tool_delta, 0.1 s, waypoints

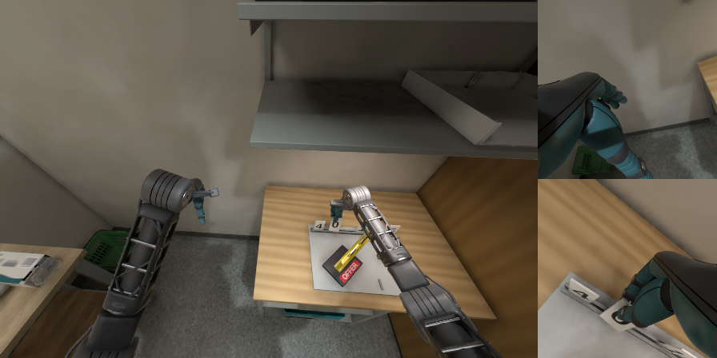R 311 742 450, -2 94 -33, 5 33 94, 0, tips 16 41 124, 21 55 125, 4 53 125, -13 50 122. L -213 468 336, 0 100 0, 28 0 -96, 96, tips 15 12 123, 21 -106 124, 4 -106 125, -13 -107 122. Base. Camera 859, 0 72 69, 100 0 0

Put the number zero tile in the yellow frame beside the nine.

R490462453494498487500t501518493i499489496m500495497r500499500 L500500501 B500500500
